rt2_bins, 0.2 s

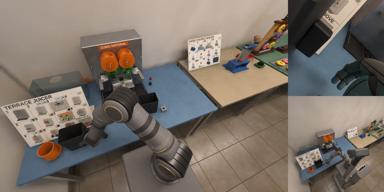R 379 284 56, 0 0 -100, 98 -19 0, 46, tips 12 10 104, 18 69 105, 3 68 105. Base. Camera 11 132 785, 60 -23 -77, -36 -93 0

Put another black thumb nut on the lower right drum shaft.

0 127 127 113 128 127 136 110 128 128 128 128 128 128 128 128 128 128 128 128
